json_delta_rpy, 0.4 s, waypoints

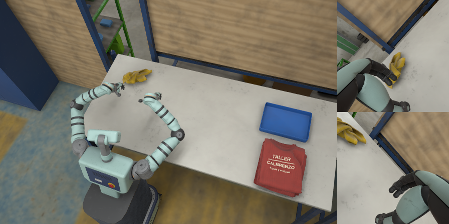R 587 -131 1101, 0 -1 -100, 100 1 0, 44, tips 13 11 105, 18 68 105, 3 68 106. L 584 148 1103, 0 -1 -100, -100 0 0, 44, tips 13 -11 104, 18 -68 105, 3 -67 105. Base. Camera -388 -760 2877, 44 25 -86, 35 -93 -9

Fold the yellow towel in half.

{"right": {"position": {"x": 0.2, "y": -0.7, "z": -0.2}, "rotation": {"roll": 0.1, "pitch": 0.0, "yaw": 0.0}, "thumb": {"thumb_x": -0.1, "thumb_y": 0.1, "thumb_z": 0.0}, "index": {"index_x": -0.1, "index_y": 0.0, "index_z": 0.7}, "middle": {"middle_x": -0.2, "middle_y": 0.3, "middle_z": -0.1}}, "left": {"position": {"x": 0.2, "y": -0.7, "z": -0.1}, "rotation": {"roll": 0.1, "pitch": 0.0, "yaw": 0.0}, "grip": 0.54, "thumb": {"thumb_x": 0.0, "thumb_y": -0.2, "thumb_z": 0.0}, "middle": {"middle_x": 0.0, "middle_y": 0.1, "middle_z": 0.0}}, "base": {"forward": 9.5, "left": 60.4, "turn_left": 0.0}}
